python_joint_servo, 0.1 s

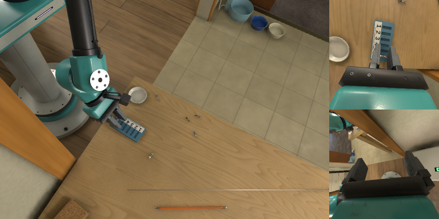R joints 41 10 133 85 38 59, 393 -383 143, 73 40 -56, 18 -90 -41, 94. L joints -23 57 86 100 -34 92, 691 -47 35, 60 7 -80, 11 -99 0, 19. Camera 928 -232 767, -19 38 -91, 79 61 9
right.servo_j([0.712, 0.167, 2.328, 1.479, 0.663, 1.030])
right.gripper.move(0.094)
left.servo_j([-0.404, 0.999, 1.507, 1.739, -0.585, 1.604])
left.gripper.move(0.019)

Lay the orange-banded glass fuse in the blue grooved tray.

left.servo_j([-0.402, 1.005, 1.506, 1.741, -0.580, 1.609])
left.gripper.move(0.016)
